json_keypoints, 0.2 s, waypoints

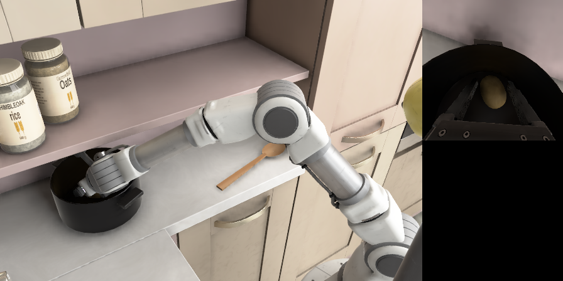R 563 427 945, 74 5 -67, 20 -97 15, 67. Camera -182 554 1597, 67 -44 -60, -54 -84 1
{"arm": {"points": [474.2, 421.1, 1025.4, 554.1, 469.0, 938.1, 571.7, 385.0, 951.4]}}

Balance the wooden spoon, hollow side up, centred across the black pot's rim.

{"arm": {"points": [469.1, 427.3, 1041.0, 553.3, 468.6, 954.4, 572.3, 387.0, 977.6]}}
